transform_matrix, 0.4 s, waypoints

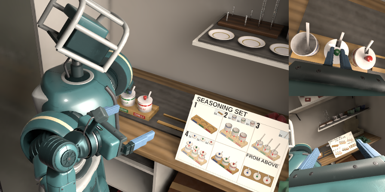R 278 -226 569, 45 88 -15, 88 -47 -11, 110. L 3 589 111, 13 55 -82, 98 -20 1, 18. Base. Camera 476 -875 1089, -21 81 -55, 96 28 4
right matrix: 0.166 0.878 0.450 0.278 0.083 -0.467 0.880 -0.226 0.983 -0.108 -0.151 0.569; gripper: 0.110
left matrix: 0.161 0.979 0.127 0.003 0.808 -0.205 0.553 0.589 0.567 0.013 -0.823 0.111; gripper: 0.018
base: 0.000 0.000 0.000

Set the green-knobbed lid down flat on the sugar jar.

right matrix: 0.166 0.878 0.450 0.278 0.085 -0.467 0.880 -0.225 0.983 -0.108 -0.152 0.569
left matrix: 0.164 0.978 0.129 0.004 0.812 -0.208 0.545 0.591 0.559 0.015 -0.829 0.109; gripper: 0.012
